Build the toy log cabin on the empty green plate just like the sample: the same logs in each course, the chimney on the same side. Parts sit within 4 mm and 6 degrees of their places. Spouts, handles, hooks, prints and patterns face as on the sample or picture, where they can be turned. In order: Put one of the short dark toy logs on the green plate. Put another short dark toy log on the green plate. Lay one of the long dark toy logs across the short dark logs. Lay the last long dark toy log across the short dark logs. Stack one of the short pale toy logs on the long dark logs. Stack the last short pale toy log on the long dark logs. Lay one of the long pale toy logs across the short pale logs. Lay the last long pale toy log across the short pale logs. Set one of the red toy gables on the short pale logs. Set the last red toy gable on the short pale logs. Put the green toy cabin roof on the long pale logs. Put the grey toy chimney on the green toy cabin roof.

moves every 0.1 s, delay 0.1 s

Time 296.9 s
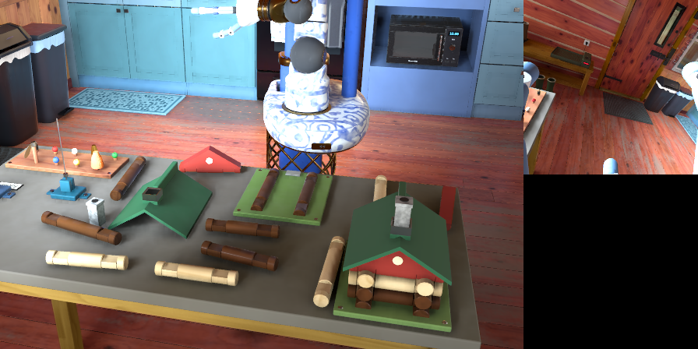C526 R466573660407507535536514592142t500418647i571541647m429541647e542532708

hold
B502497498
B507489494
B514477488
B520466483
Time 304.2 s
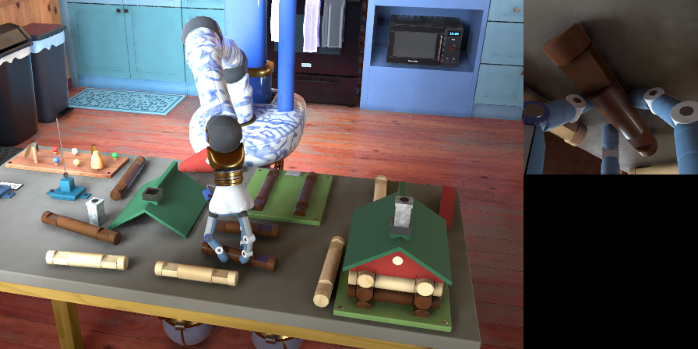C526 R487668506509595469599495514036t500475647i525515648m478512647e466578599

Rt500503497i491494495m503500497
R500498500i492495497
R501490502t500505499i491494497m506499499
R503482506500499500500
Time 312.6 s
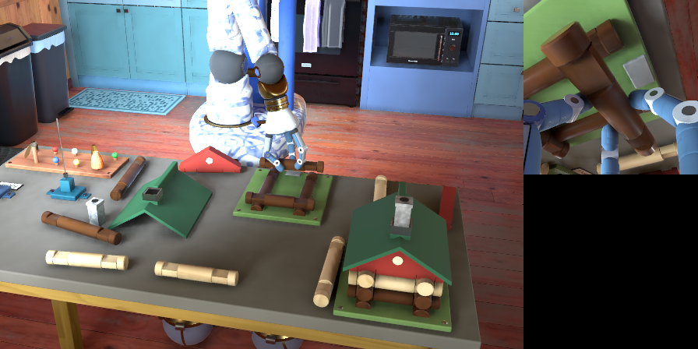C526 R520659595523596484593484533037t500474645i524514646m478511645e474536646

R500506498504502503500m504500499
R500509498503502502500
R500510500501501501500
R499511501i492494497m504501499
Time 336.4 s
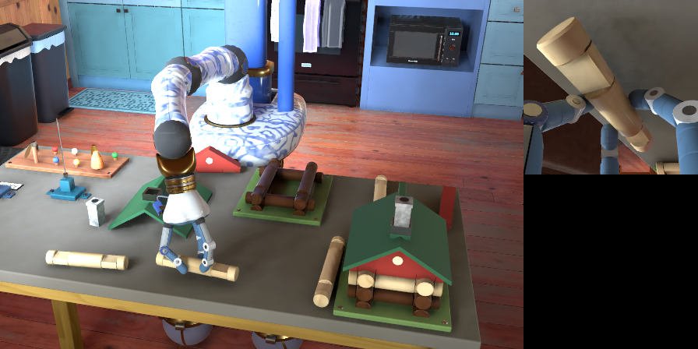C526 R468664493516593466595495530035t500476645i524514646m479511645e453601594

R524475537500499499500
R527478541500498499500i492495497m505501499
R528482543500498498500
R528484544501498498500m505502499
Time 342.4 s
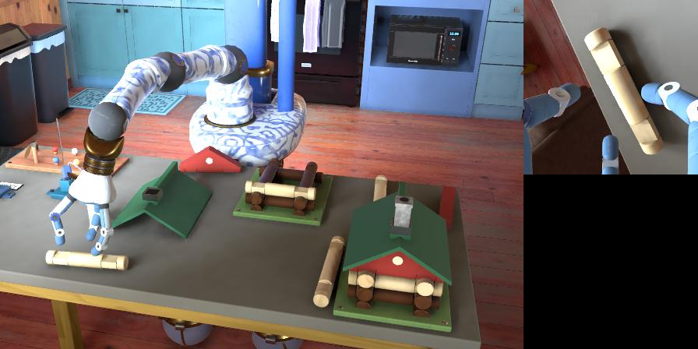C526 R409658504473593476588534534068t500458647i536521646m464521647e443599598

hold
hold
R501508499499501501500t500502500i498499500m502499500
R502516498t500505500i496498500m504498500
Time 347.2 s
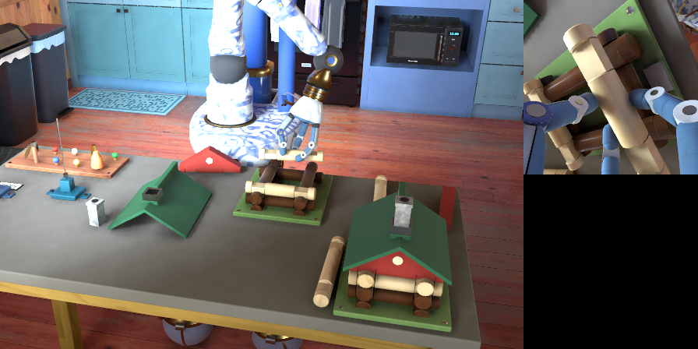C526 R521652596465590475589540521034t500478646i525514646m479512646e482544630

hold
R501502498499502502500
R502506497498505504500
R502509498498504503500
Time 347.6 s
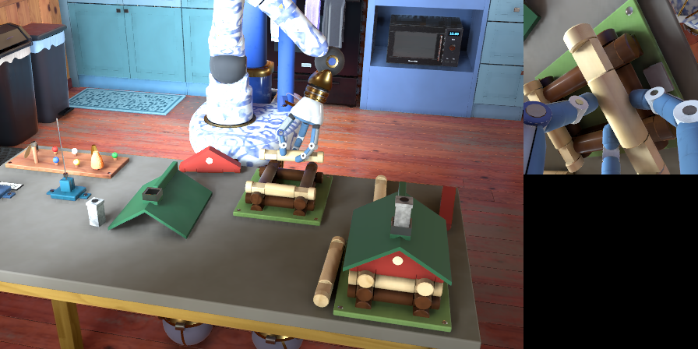C526 R522653596463589475589542519034t500478646i525514646m479512646e483545628

R501509499
R499508500499500501500
R500509500t500501499i493496497m503501499
R500507500500500500500i497499500m501500500
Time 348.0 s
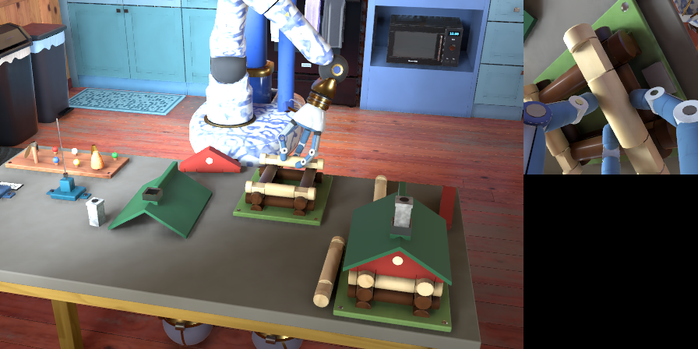C526 R522657595460588474588545516034t500478646i525514646m479512646e486548624

R500505501t500499500i501500500m499500500
Rt500498500i501501500m499501500
Ri501501500m498502500
Rt500497501i502501500m498502500
Rt500492501i505503500m495503500
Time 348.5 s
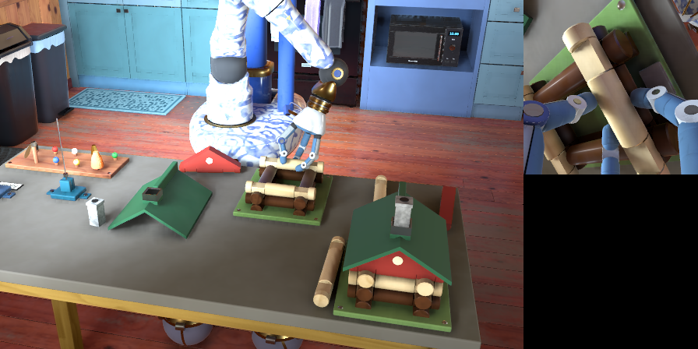C526 R522659595460588475588545516038t500476646i527515646m478513646e487549623

Rt500488501i506504500m493504500
Rt500492500i504502500
R500498500i500501500
R499489499500501499500i498499500
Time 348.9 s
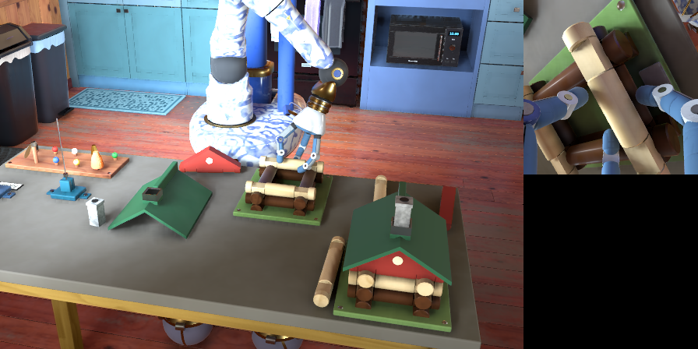C526 R522659596460588475588544516054t500465647i532518647m472517646e487549623

R499479497499502496500
R499474495498504491500
R498474492498506487500t500497500i503501500m496502500
R497477491499507485500t500493500i506503500m493503500
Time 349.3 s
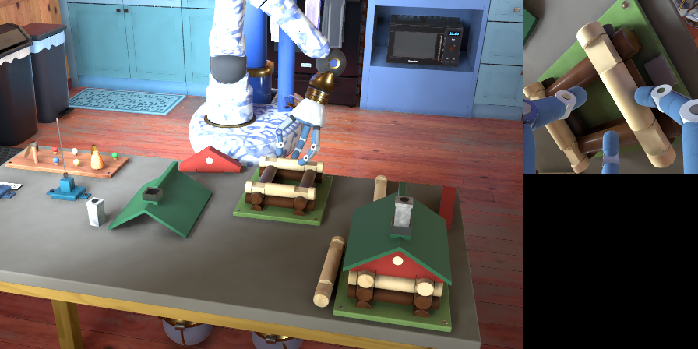C526 R522651594465590474591539513054t500465646i530518647m470518646e483544630

R497480491499507485500
R498485491500508485500
R498490492500507486500e485493518
R498495494500504491500
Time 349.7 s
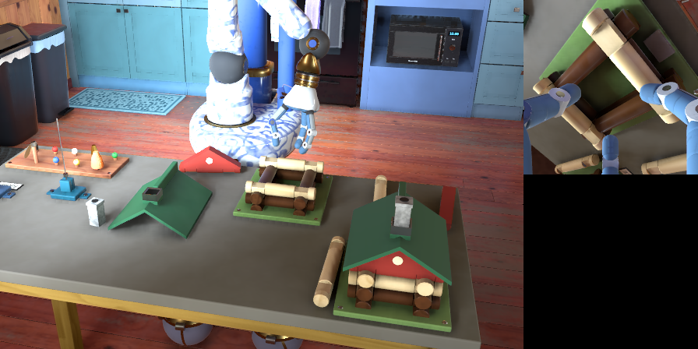C526 R521643591483596476598518503066t500459646i535520647m464520646e475538642

R499498498
hold
hold
hold
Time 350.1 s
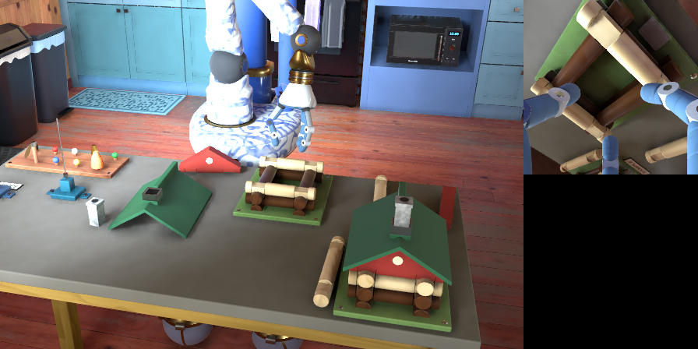C526 R521642589490597477599511499067t500458646i536520647m464521646e473537644

B500504500
B500512500
B500521500
B501529500
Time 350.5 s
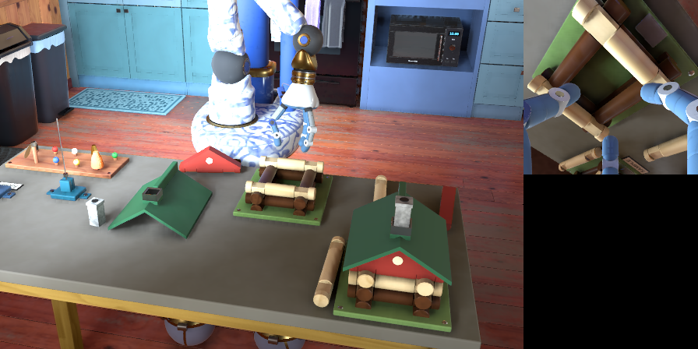C526 R523642589490597476599510499067t500458646i536520647m464521646e475537644

B501536499
B501542499
B500547499
B501549500
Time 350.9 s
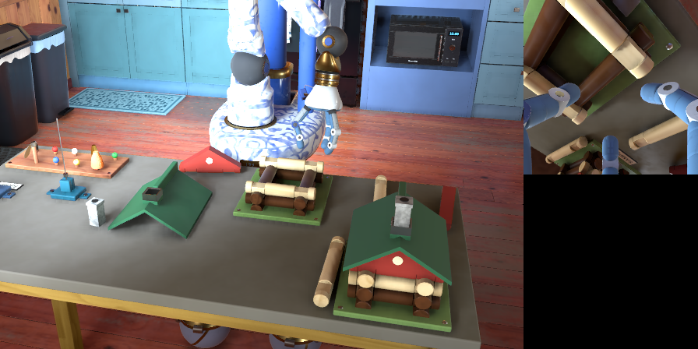C526 R539642585489597477599511499067t500458646i536520647m464521646e488537641

B501550499
B501549499
B501547499
B501544500
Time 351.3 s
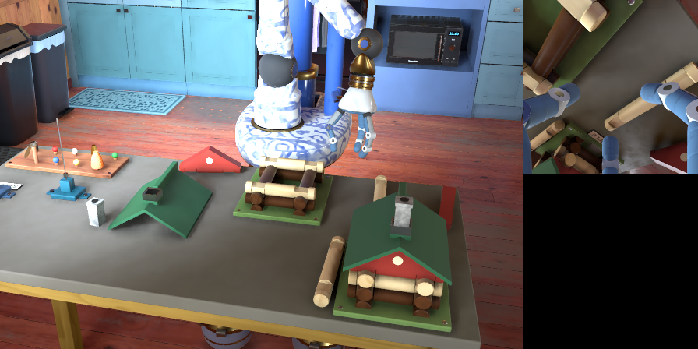C526 R559642580489597477599511499067t500458646i536520647m464521646e508537636

B501539500
B500532500
B500524499
B500516499
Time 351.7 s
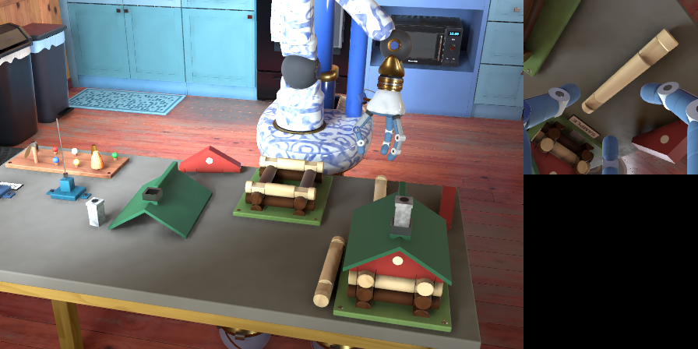C526 R574642576489597477599511499067t500458646i536520647m464521646e525537632

hold
hold
hold
R499509496500503493500 B500501500
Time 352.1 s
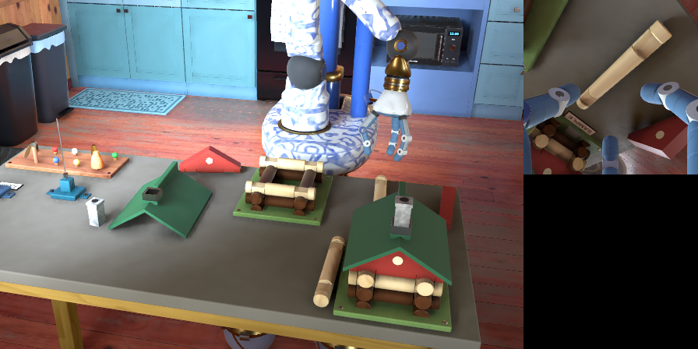C526 R576642576489597477599511499067t500458646i536520647m464521646e529537631

R498519492500507486500
R497525490501509482500
R497526490501509482500
R497527490501508483500
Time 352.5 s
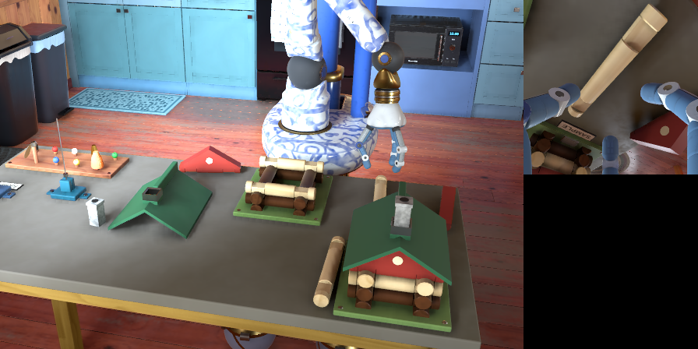C526 R576650572506597478599492489067t500458646i536520647m464521646e525538628

R498526491501507485500
R499517495501504491500
hold
hold
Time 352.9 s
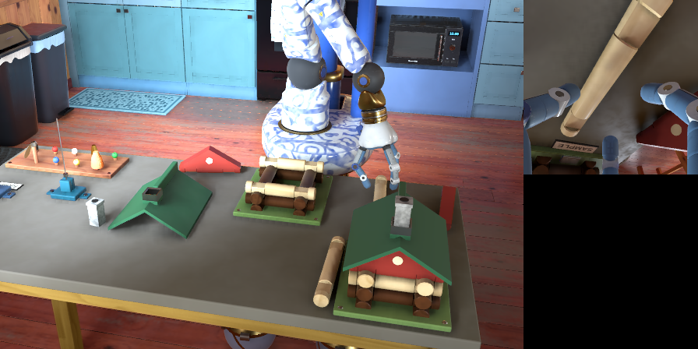C526 R576659569520595478595475481067t500458646i536520647m464521646e519543621

hold
hold
hold
R499508500t500505500i496498500m504498500
R498516499
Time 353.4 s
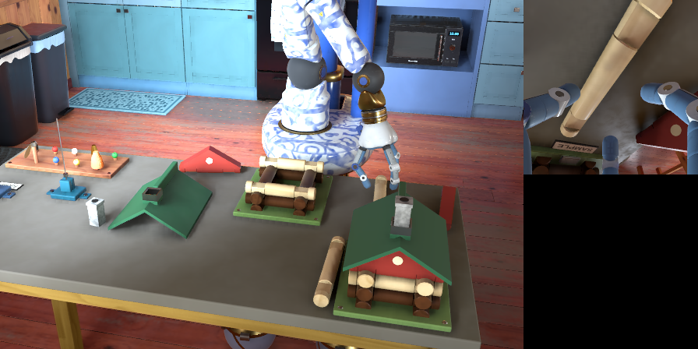C526 R576658569520595478595476481067t500458646i536520647m464521646e519543621

R499519499i496498500
R500517500t500501500i499500500m501500500
R500514500t500503499i495497499m505498499
R500510500t500502500i498499500m501499500
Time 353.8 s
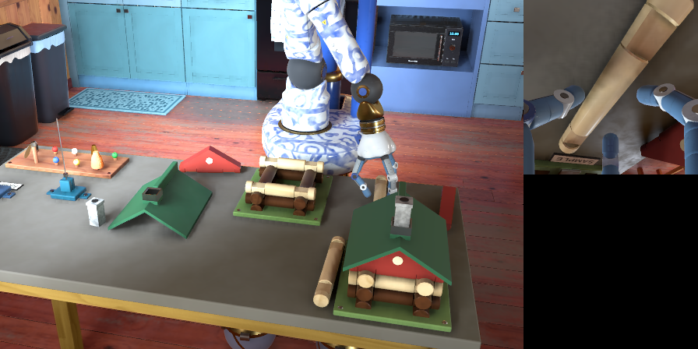C526 R576666569520595478595475481059t500463646i532519647m467519646e521545617

R500507500t500507500i494496500m505497500
R500504500t500510501i491495501m509495501
Rt500511500i490494500
Rt500511500i490495500m510494500
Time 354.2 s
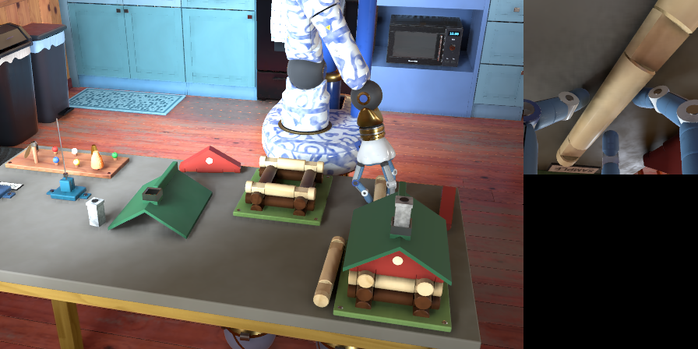C526 R576669569520595478595476481046t500470646i526515647m472516646e524546615

R500501500t500502499i498497498m501499499
Rt500504497i495494496m504496497
Rt500505496i494493495m505494496
R499498500t500505498i495494497
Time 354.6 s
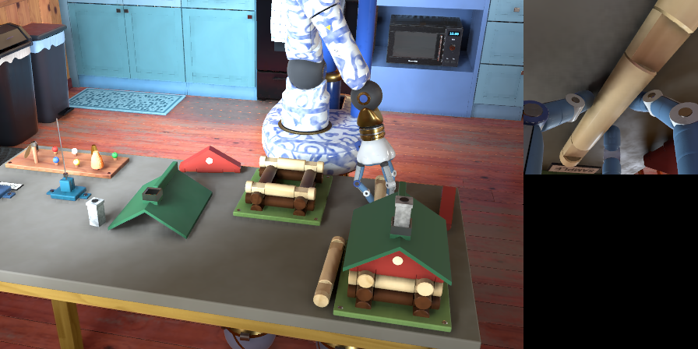C526 R576669569520595478595476481038t500473647i522514647m477515646e524546615

R496490501m503495498
R491480502t500507498i498495499m501496499
R479470503499501500500
R468465505499501501500
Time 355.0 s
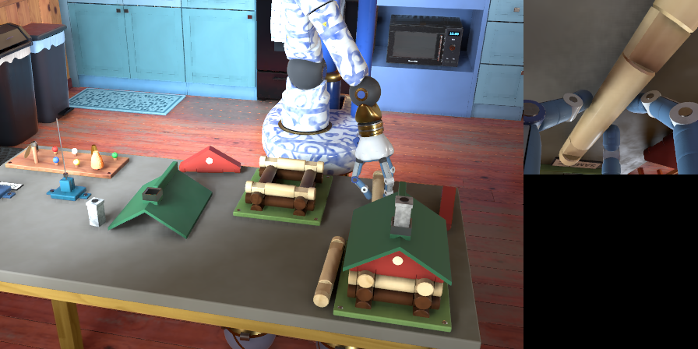C526 R574665569520595478595476481035t500472646i520513645m479513645e521544618

R459463507499501501500e467489546
R455464507499501501500i499494499m500496500e465493548
R451467507
R450472508499501500500
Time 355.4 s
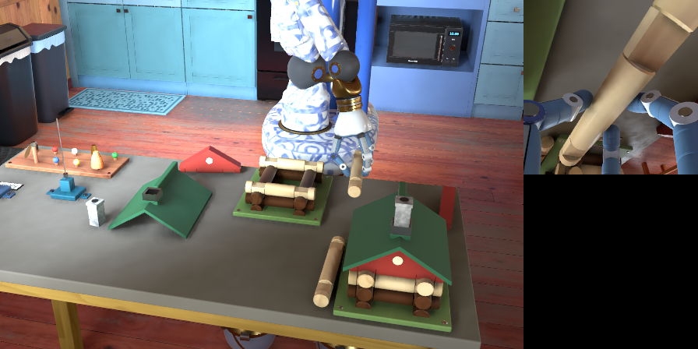C526 R558650572518595476595477480035t500472646i520513645m479513645e508539637

R448479508499502501500
R449489508498502501500
R460507506i499494499m499495499
R475522504
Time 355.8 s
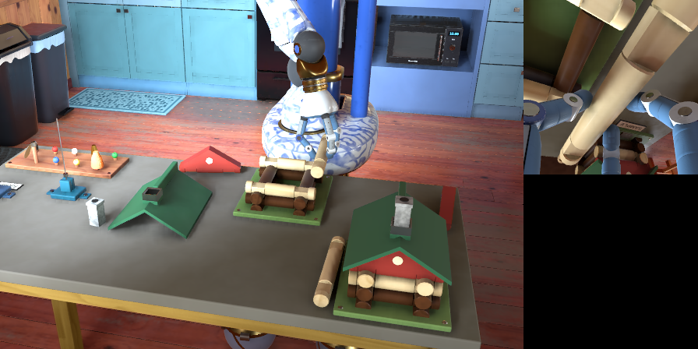C526 R537642575517595474595477478035t500472646i521512646m479513645e494541654

R489519501
R497507501500501501500
hold
hold
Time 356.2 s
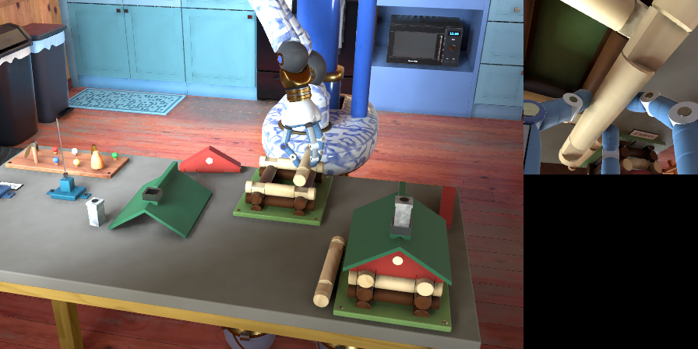C526 R530648576517595473595477478036t500471646i520512646m478512645e491543654

R500503499502500502500
R501507499504500504500
R502509499
R501510500
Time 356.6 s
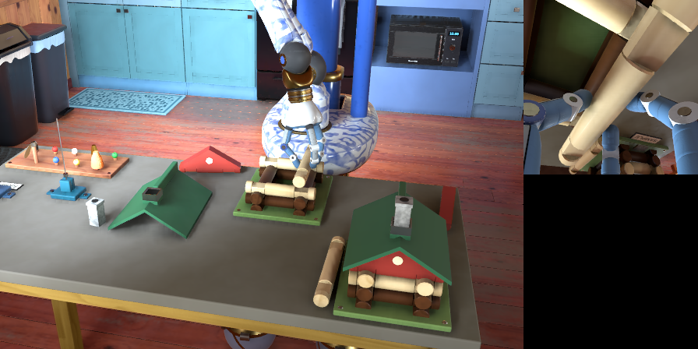C526 R530649576514596476595481477036t500471646i520512646m478512645e494542651

R500510501
R500510501t500506498i500496499m499497500
R500507500t500502500i500499500m500499500
R500505500t500499500i501500500m499500500
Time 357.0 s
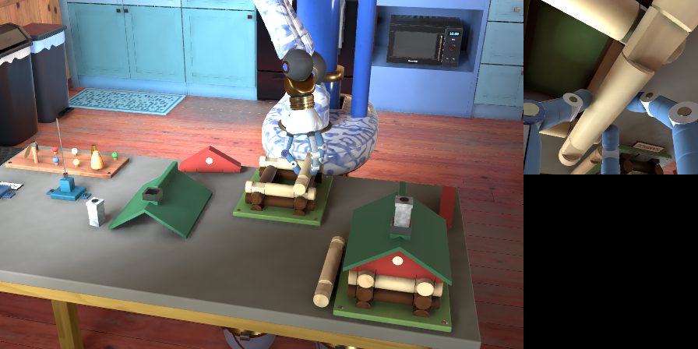C526 R530654576513596476596482477036t500471646i520512646m478512645e495542648

Rt500499500i501501500m499501500
Rt500498500i502501500m498501500
R499500500501500500500t500498500i503501500m497501500
Rt500495499i507503500m494503500
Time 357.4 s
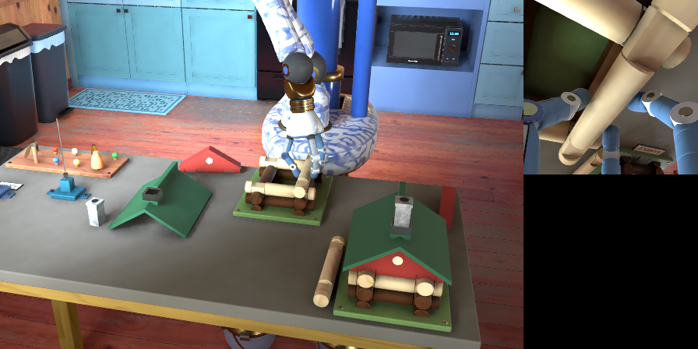C526 R530655576513596476596482477039t500469647i521513646m478513645e496542647

R500500500t500497500i507503501m494503501
Rt500498500i506503501
R500496500m497502501
R500485498i502501500
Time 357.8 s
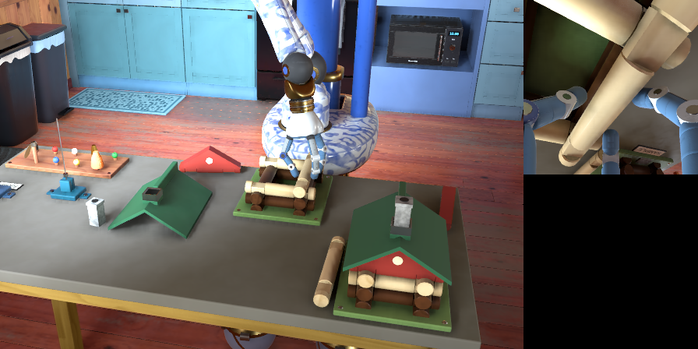C526 R530655576513597477596482477051t500465647i528516647m472516646e495542646

R500474493
R500468480500500499500
R500470465501499498500t500497500i503502500m496502500
R500478454502499497500t500496500i504502500
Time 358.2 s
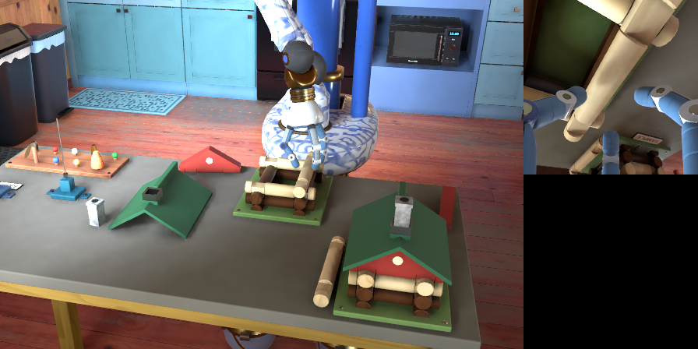C526 R530646572513596477595481476053t500465647i530517647m470517646e494542650

R501488449502500497500
R501495446501500497500
R500499445501500498500
R500503446501500498500e494529453
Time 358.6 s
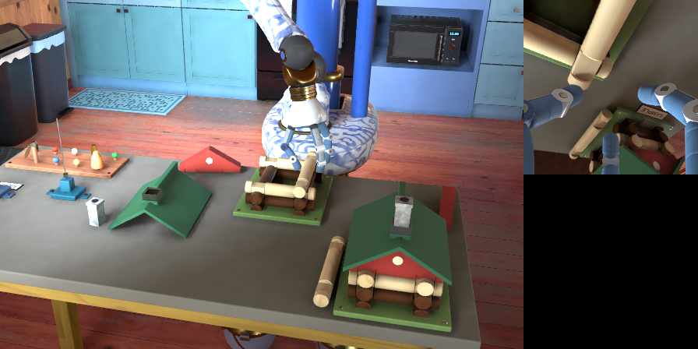C526 R531639552518596480595478477061t500461647i534519647m467519647e489549634

R501506446501500497500
R500509446501501497500
R500511446501501498500
R500514447500500498500
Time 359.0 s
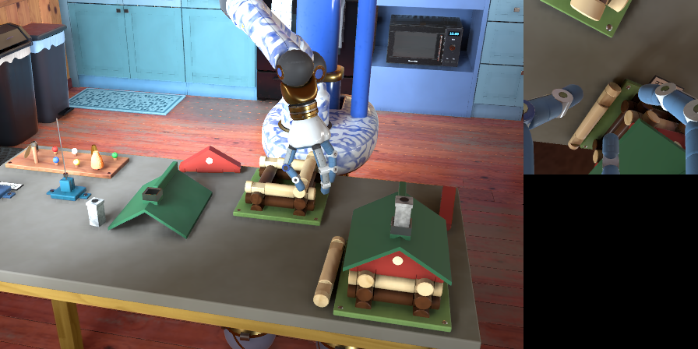C526 R531642530522596484594475476062t500461647i534519647m467519647e488562614

R500516448500500498500
R500519449500500498500
R501523453500500498500
R500526464500501498500
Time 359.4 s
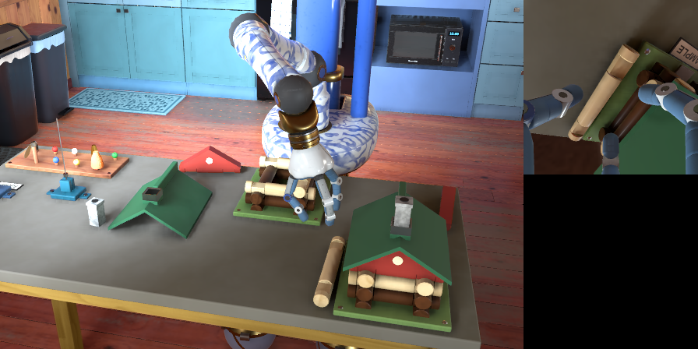C526 R531648508525596486593472476062t500461647i534519647m467519647e495579595

R500524476
R500514488
R500504496
hold
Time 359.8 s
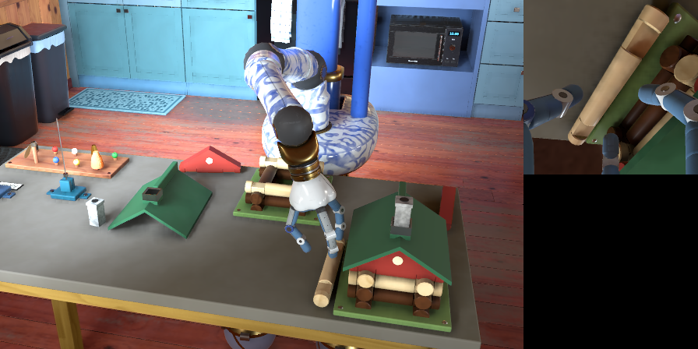C526 R532657498527595487592470475062t500461647i534519647m467519647e503591586

hold
R499500499500500500500
Rt500501500i499500500m501499500
R502506499t500502500i498499500m502499500
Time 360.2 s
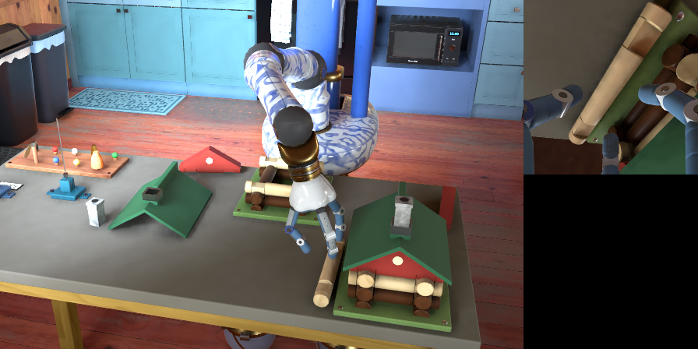C526 R531657497527595486592471475062t500461647i534519647m467519647e503591586

R505515497t500505499i493496499m506496499
R507520496t500503500i497498500m502499500
R508520496t500503499i497498499m503498499
R507516497t500500501i501500500m500500501
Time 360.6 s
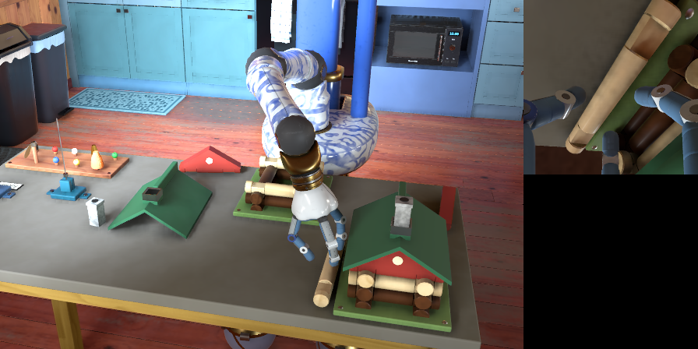C526 R533662496527595487592471475053t500465646i530517646m470517646e504594585

R505513497t500501500i499500500
R504509499t500506501i495497501m505498501
R503505499t500511500i490495501m510494500
Rt500512500i490494500m511494500
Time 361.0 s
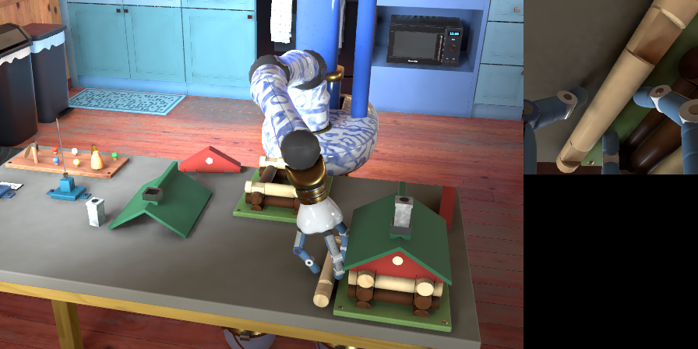C526 R535668495527595487592471475050t500467647i528516646m471517647e506597583

Rt500501499i498499499m502499499
Rt500504497i496496497m503496497
R500502500t500506497i493495496m506495496
Rt500506498i494495497e497503500
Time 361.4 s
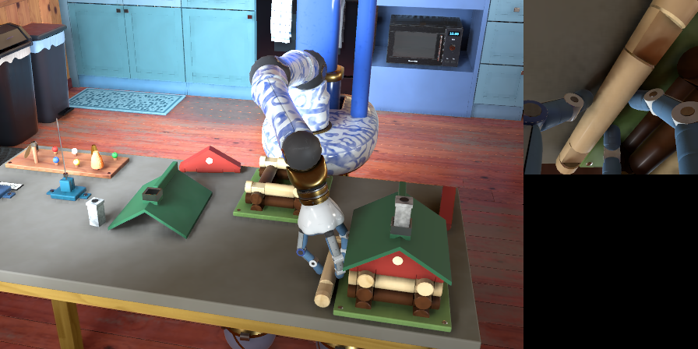C526 R536668495527595487592470475039t500472647i523515646m478514647e506598583

Rt500508498i494495498
Ri496495499
R500500500t500507498i495495498m504495498
R500492501
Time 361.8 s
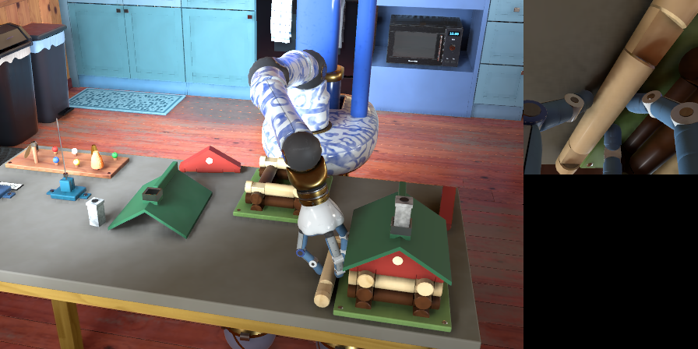C526 R536669495527595486592471475034t500473646i520514645m480514645e505598583

R499482502
R497468508
R493459517
R489457528
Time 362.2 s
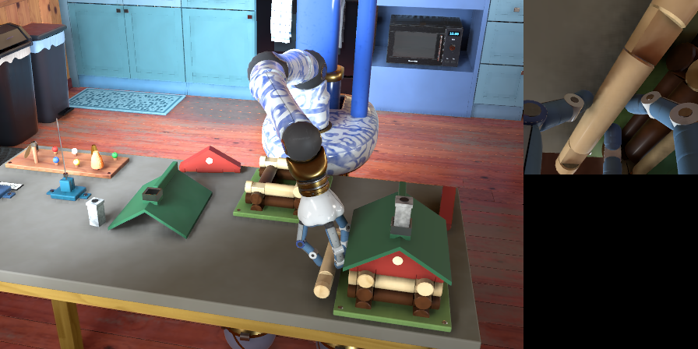C526 R535662496527595486592471475034t500473647i519514645m481514645e504594585

R486461538
R484469545501499500500e469463538
R482475550e470466542
R482481551501499500500e473469545
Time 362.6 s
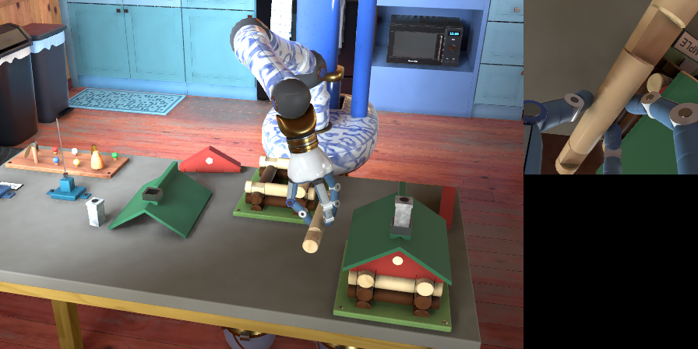C526 R530646511526595486592471475033t500472647i519514645m481514645e493577598

R481485553
R481489554501499500500
R481492554
R481495555
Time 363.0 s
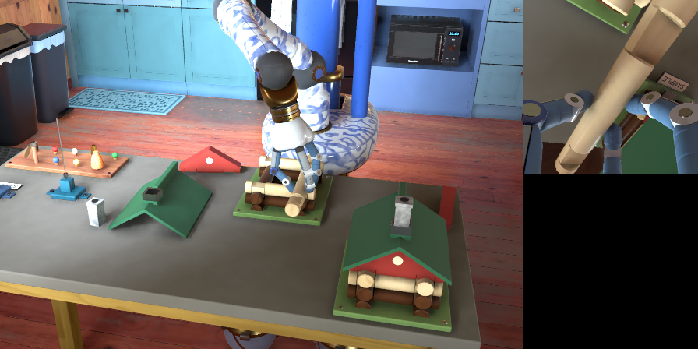C526 R522640532526596486593471476033t500472647i519514645m481514645e483564617

R481497555501499500500
R481500555e490488551
R481503554
R480507554501499500500
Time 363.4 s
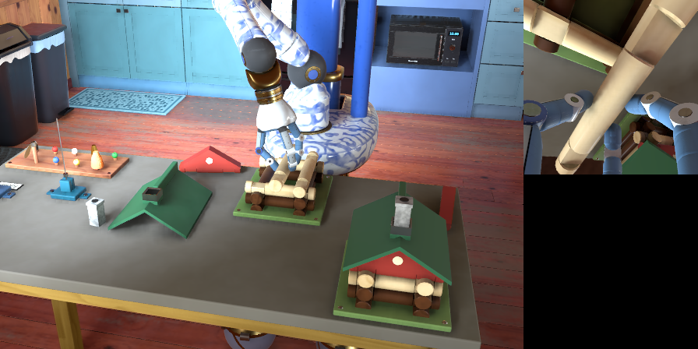C526 R514639555525596486593472477033t500472647i519514645m481514645e478556639

R482510553500498500500
R484515546
R488520535
R493517520
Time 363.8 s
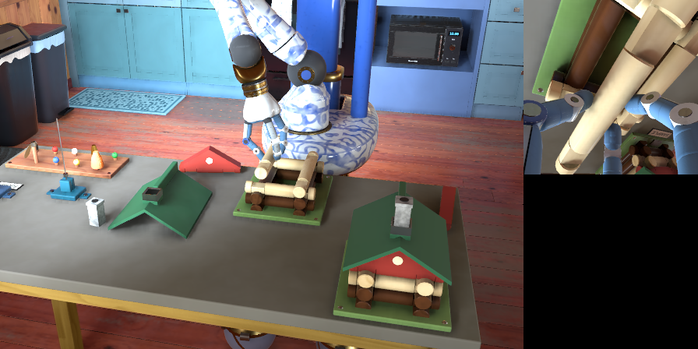C526 R506643576525596486593472478033t500472647i519514645m481514645e477554660

R497507508
hold
hold
R500500500
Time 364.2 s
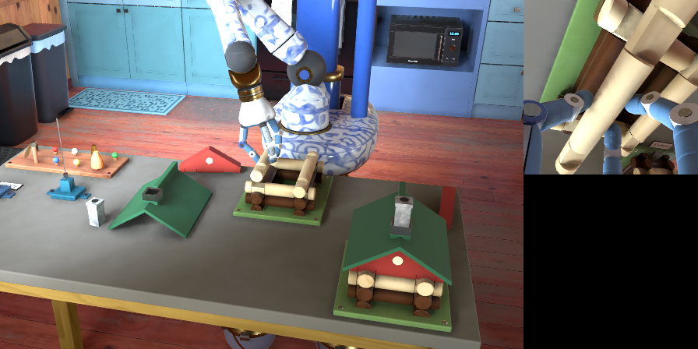C526 R504648582526596487594472478033t500472647i519514645m481514645e476554663

hold
hold
R499500500
hold
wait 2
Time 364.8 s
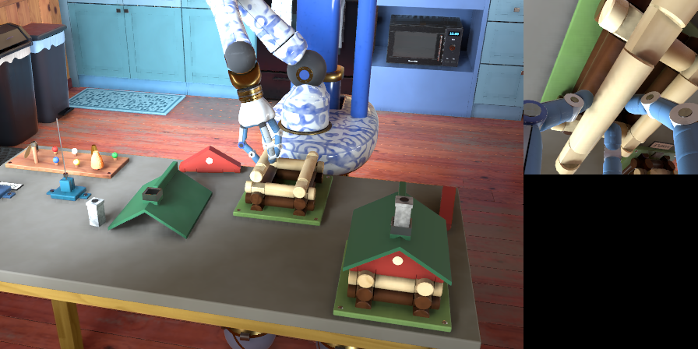C526 R504648582526596487593472478033t500472647i519514645m481514645e476555663

R500503500502500501500
R501506500
R501508499502499501500
R500509500
R500510500
